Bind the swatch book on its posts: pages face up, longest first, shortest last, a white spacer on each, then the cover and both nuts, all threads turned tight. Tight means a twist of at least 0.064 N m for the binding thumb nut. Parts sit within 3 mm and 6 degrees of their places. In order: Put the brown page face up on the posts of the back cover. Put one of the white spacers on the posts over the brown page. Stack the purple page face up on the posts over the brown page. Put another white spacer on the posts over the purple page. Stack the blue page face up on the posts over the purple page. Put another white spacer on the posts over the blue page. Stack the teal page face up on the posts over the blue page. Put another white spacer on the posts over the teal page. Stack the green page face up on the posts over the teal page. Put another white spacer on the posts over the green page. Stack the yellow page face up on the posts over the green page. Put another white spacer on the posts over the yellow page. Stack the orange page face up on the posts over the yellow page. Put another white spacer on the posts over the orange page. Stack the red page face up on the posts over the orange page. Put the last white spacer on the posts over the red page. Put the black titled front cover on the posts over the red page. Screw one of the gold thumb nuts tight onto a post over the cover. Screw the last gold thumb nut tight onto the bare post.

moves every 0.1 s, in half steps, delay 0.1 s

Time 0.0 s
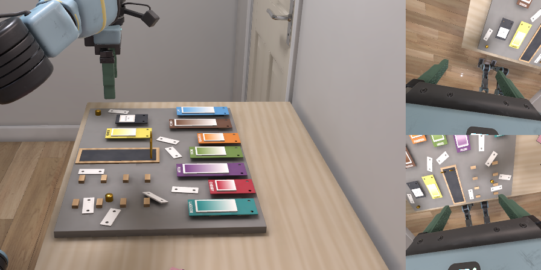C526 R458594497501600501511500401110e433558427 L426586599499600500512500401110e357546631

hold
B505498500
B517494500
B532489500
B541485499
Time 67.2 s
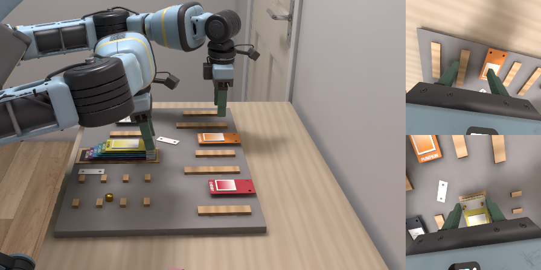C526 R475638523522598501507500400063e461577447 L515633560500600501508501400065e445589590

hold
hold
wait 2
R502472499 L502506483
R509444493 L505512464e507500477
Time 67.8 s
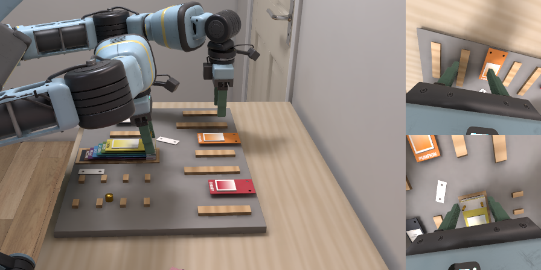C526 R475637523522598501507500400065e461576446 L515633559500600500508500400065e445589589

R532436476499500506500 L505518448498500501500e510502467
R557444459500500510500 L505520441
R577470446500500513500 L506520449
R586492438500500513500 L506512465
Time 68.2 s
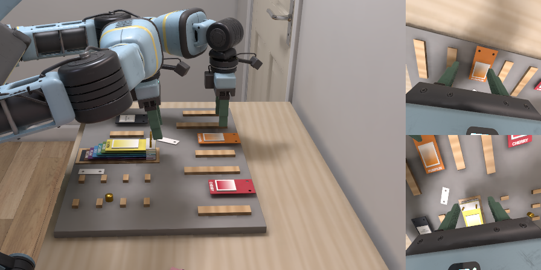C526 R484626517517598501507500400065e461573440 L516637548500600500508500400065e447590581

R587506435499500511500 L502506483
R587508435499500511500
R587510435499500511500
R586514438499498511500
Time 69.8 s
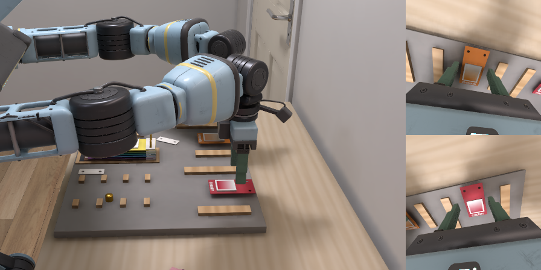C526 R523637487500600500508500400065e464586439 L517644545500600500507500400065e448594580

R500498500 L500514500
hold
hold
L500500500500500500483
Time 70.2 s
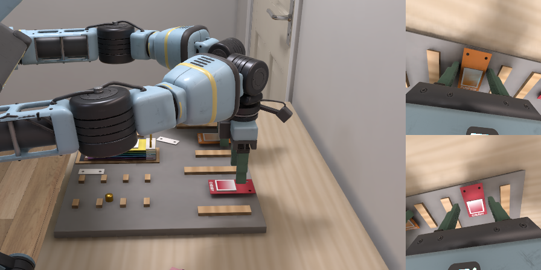C526 R523637487500600500508500400065e464586439 L517646545500600500507500400065e448595580

hold
hold
hold
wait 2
L491476495499500498490
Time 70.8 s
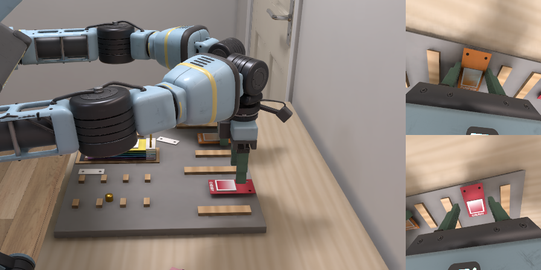C526 R523637487500600500508500400065e464586439 L517646545500600500507500400055e448595580

L476454488
L447450478e488472540
L421460467
L407464461
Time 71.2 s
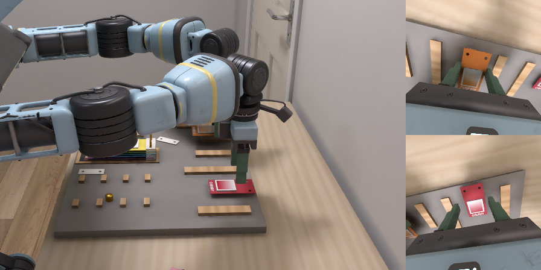C526 R523637487500600500508500400065e464585439 L506637540501600500507499400055e445590588

R500502500 L401466460
L399464457e484480532
L397466456
L397482456
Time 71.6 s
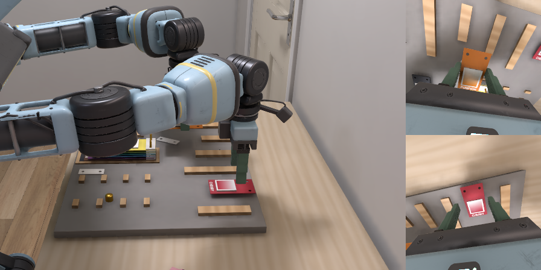C526 R523637487500600500508500400065e464586439 L487630532501600499507499400055e442587595

L399502457498502501500
L417518465
L443524476
L469518486
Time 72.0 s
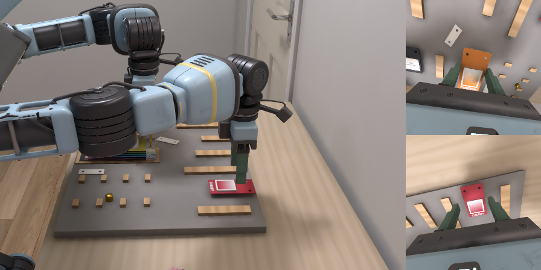C526 R523637487500600500508500400065e464586439 L467631524501600499506499400055e442589597

hold
hold
hold
L502504499
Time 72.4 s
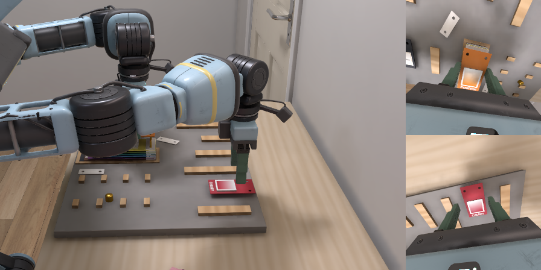C526 R523637487500600500508500400065e464586439 L465632523501600499506499400055e442589597

L503510498503500500500
L502518499
L500522500
L500526500e498508507
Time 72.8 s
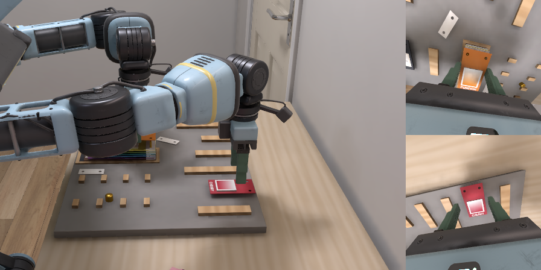C526 R523637487500600500508500400065e464586439 L466636523500600500506500400055e442591596

L502528499499498498510
L500518500
L500506500500500500500
hold
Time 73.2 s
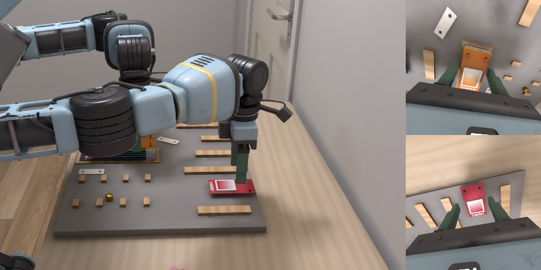C526 R523637487500600500508500400065e464586439 L466639523501600500507500400065e442592597

hold
hold
L501476502
L505454506500496500500
L511452514500474500500
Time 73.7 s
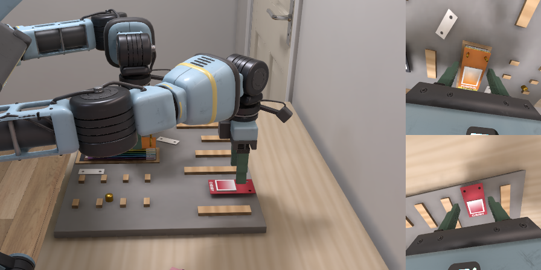C526 R523637487500600500508500400065e464586439 L466635524501600500508500400065e442590596

L518466524498450501500
L524480532498432501500e491484515
L530492535501422502500e491486515
L530502535501420502500e491492515
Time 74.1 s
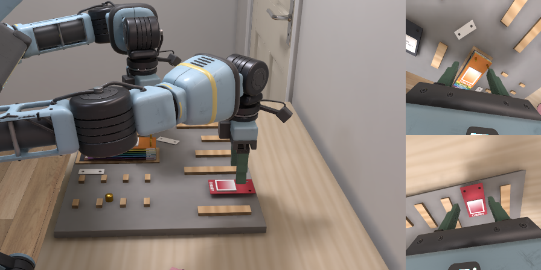C526 R523637487500600500508500400065e464586439 L471630530500600500552500415065e440587599

L532512538500422500500
L538532546500434500500
L543546553500450500500
L536542543500466500500
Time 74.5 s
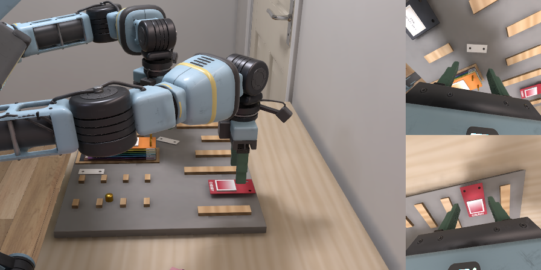C526 R523637487500600500508500400065e464586439 L481637541500600500588500453065e438589604

L525530529500478500500
L511516511
hold
L500500500
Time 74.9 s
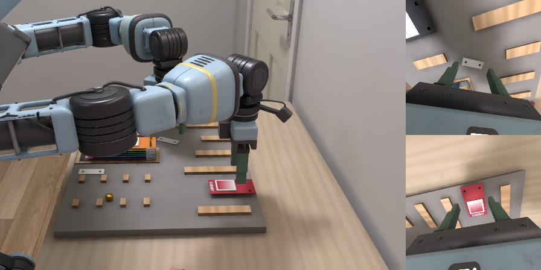C526 R523637487500600500508500400065e464586439 L483640543500600500591500459065e437592605

hold
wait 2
L500520500
L498538501
L498540501
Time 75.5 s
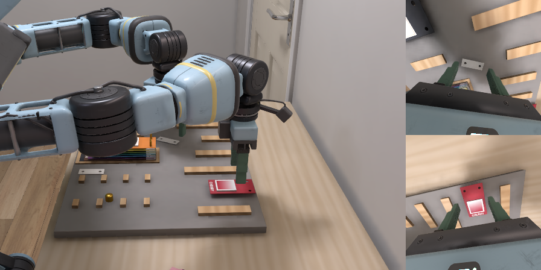C526 R523637487500600500508500400065e464586439 L483644543500600500591500459065e437594605

L500528500499500498500
L500514500
hold
L500502500
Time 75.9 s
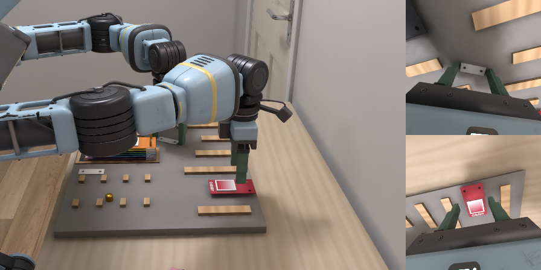C526 R523637487500600500508500400065e464586439 L483648543500600500591500459065e437596606

L500502500500500500483
hold
hold
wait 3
L499476498500500500490e500482500
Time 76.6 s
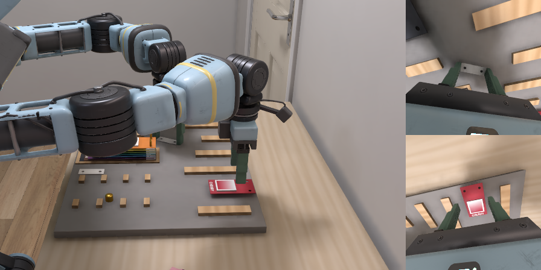C526 R523637487500600500508500400065e464586439 L482648543500600500591500459055e437596606

L498452494500506500500e502470496
L492444483500536500500e504472492
L486450473500566500500e509476483
L486456465502582499500e511480479
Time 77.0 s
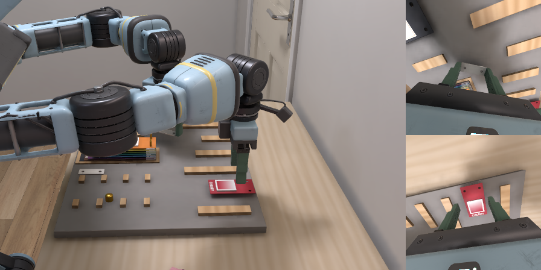C526 R523637487500600500508500400065e464586439 L481638541500600500582500443055e438590604

L484464459500584500500e513482475
L478476449500584500500
L473484440500580500500
L474496444500562500500
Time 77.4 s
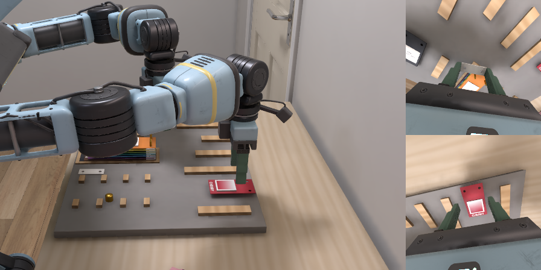C526 R523637487500600500508500400065e464586439 L476631529500600500525499403055e441587597

L480506457500540500500
L490506477500520500500
hold
hold
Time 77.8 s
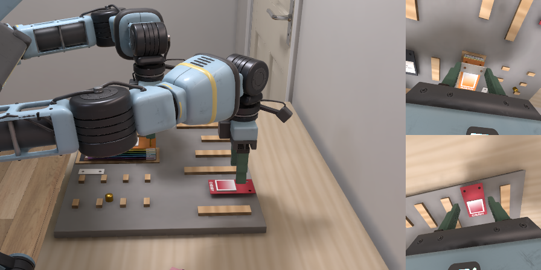C526 R523637487500600500508500400065e464586439 L474632523500600500506500400055e443588594

R500514500 L500504500
R502528499500502500500 L500510500
R500532497 L500516500
R499526498 L501520502
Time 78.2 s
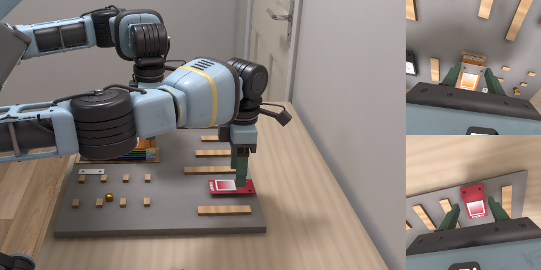C526 R523642487500600499507499400065e464588439 L474634523500600500507500400055e443589594

R500520500 L501526502
R500516500 L500526500
L500516500
R500502500
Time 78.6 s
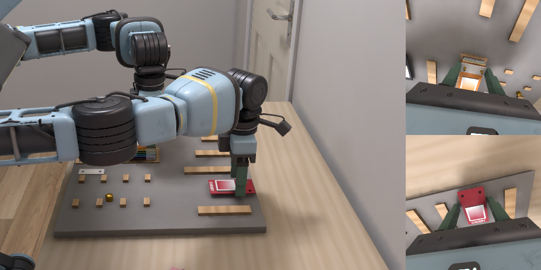C526 R523645487500600499507499400065e464590438 L474638523500600500507500400055e443592594

hold
R500500500500500500483 L500500500499500498510
hold
hold
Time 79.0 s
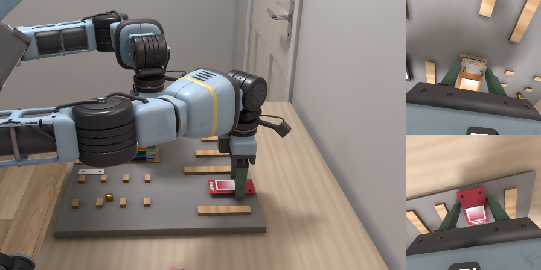C526 R523645487500600500507499400055e464590438 L474638524501600499507499400065e443592595

hold
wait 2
R492478506500500500490 L500474503
R480456513 L496450511e495470506
R450456531e496466488 L485450542e483468533
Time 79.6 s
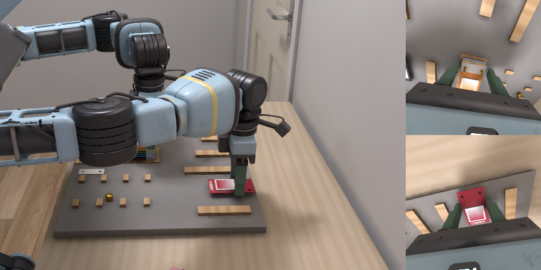C526 R522642488500600500507500400055e464587437 L474635524501600499507499400065e442589595

R424472549 L476468574
R413478557500500503500 L471494593
R412478560500500503500 L469518600501500502500
R411478559 L469526600
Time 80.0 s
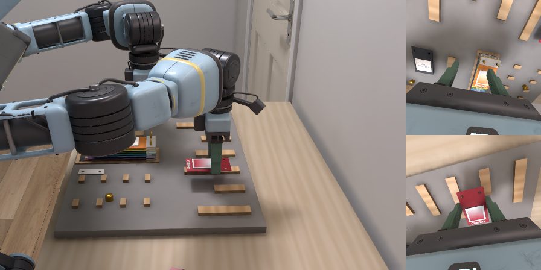C526 R506635498500600500507500400055e463582435 L468630540501600499507499400065e432589611

R410478560 L469526600501498502500e430516579
R411478559 L467526599e425512573
R413480557 L468524593e427512562
R413490557 L476518574
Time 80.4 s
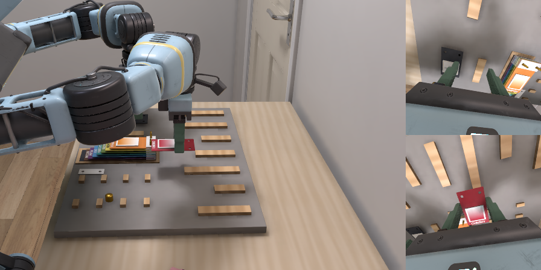C526 R487630511500600500507500400055e462578440 L461636562500600499508499400065e416593627

R416502555 L484514551
R435508543 L491508525
R455508530500500500500e495492526 L498502507
R478506514
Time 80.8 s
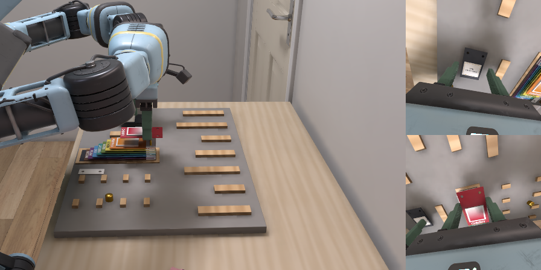C526 R470631523500600500507500400055e461576447 L458638571500600499507499400065e410594631

R492502503
hold
hold
R502504499
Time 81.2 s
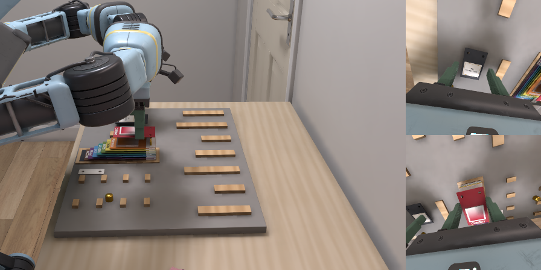C526 R469631523500600500507500400055e461576447 L458638571500600499508499400065e410594631

R502510499500502500500
R500516500
R500518500
R500522500
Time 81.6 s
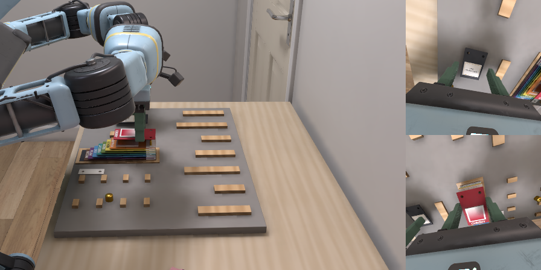C526 R469633523500600500506500400055e461578447 L458638571500600499508499400065e410593631

R502522499500500500510
R500514500
R500504500
hold
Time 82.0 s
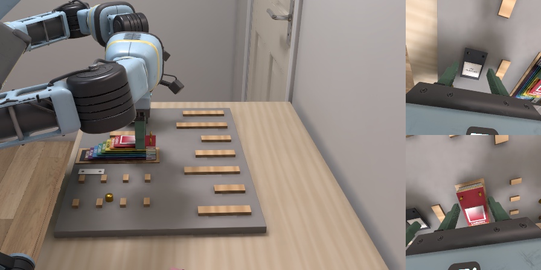C526 R469637523500600500506500400065e462579447 L458638571500600499508499400065e410593631

hold
hold
R498484497500508500500
R491470492500520500500
R479472483500544500500
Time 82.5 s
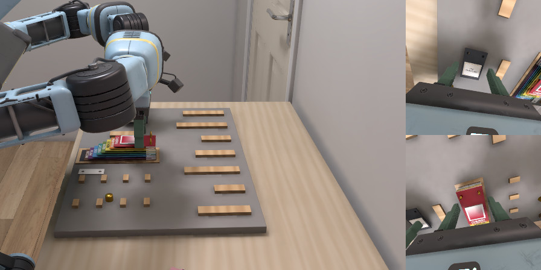C526 R468634522500600500499500400065e462577446 L458638571500600499508499400065e410593631

R469484476498568501500
R465488471497580500500
R464490470499582498500e492466471
R466490469499584498500
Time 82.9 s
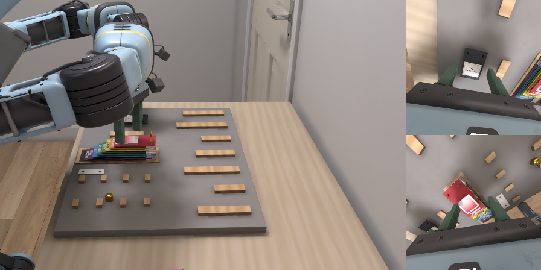C526 R460630515500600499440500420065e461572440 L458638571500600499508499400065e410594631

R464492470500582500500
R466498473500582500500
R467506470500580500500
R456524463500570500500
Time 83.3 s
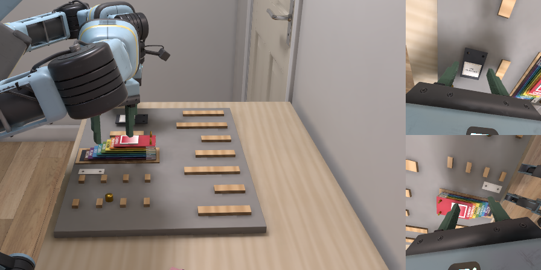C526 R453630510500600500408500462065e459567434 L458638571500600499508499400065e410594631

R447540455498558501500e495490471
R455540461498542501500
R470530475500526500500
R486516488500512500500
